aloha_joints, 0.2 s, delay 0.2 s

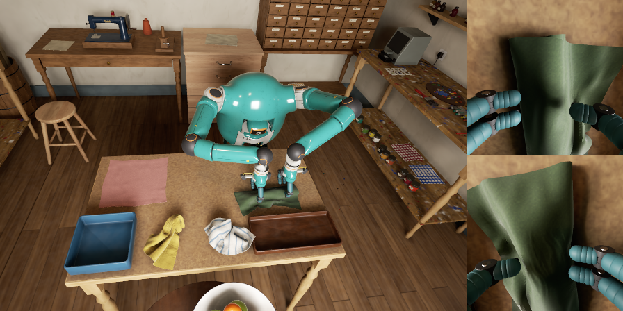R joints 105 47 -64 97 87 -96 -107, 514 -65 29, 0 1 -100, -100 0 0, 48, tips 0 -33 129, 12 32 131, -12 32 131. L joints 138 50 -110 101 -67 64 69, 499 66 32, 0 -2 -100, 100 0 0, 48, tips 0 33 129, 12 -32 131, -12 -32 130. Torso joints 372. Base. Camera 1262 -337 1000, -71 14 -69, 13 99 7
[2.415, 0.872, -1.927, 1.755, -1.171, 1.114, 1.203, 0.38, 0.000, 0.033, 0.129, 0.012, -0.032, 0.131, -0.012, -0.032, 0.130, 1.836, 0.817, -1.117, 1.688, 1.517, -1.680, -1.876, 0.38, 0.000, -0.033, 0.129, 0.012, 0.032, 0.131, -0.012, 0.032, 0.131, 0.372, 0.000, 0.000, 0.000]

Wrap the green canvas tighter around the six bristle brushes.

[2.407, 0.857, -1.953, 1.755, -1.178, 1.080, 1.206, 0.38, 0.000, 0.033, 0.129, 0.012, -0.032, 0.130, -0.012, -0.032, 0.130, 1.816, 0.813, -1.126, 1.688, 1.499, -1.663, -1.879, 0.38, 0.000, -0.033, 0.129, 0.012, 0.032, 0.130, -0.012, 0.032, 0.131, 0.372, 0.000, 0.000, 0.000]
